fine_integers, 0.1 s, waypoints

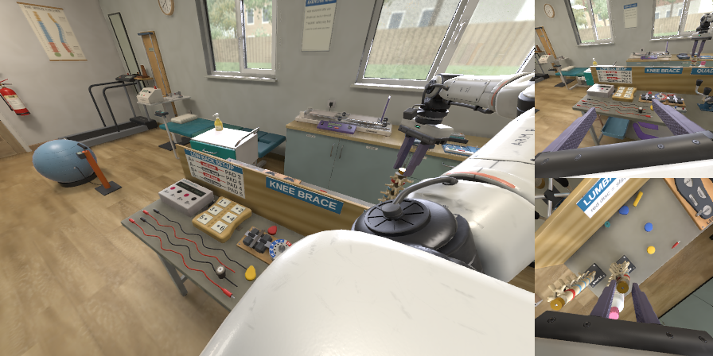R -3 -782 274, 1 0 -100, 64 -76 0, 37. L 403 69 322, 30 -89 -35, -94 -34 6, 128. Base. Head -58 34. Camera 117 -75 598, 44 -70 -56, -85 -53 0
-309,-78156,27434,29482,10772,81,3662,40310,6915,32153,17666,-11855,11756,12800,0,0,0,-10126,5940

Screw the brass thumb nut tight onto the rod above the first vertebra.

-382,-78173,27378,26751,16439,88,1662,40344,6922,32155,17667,-11854,11757,12800,39,0,1,-9961,6032
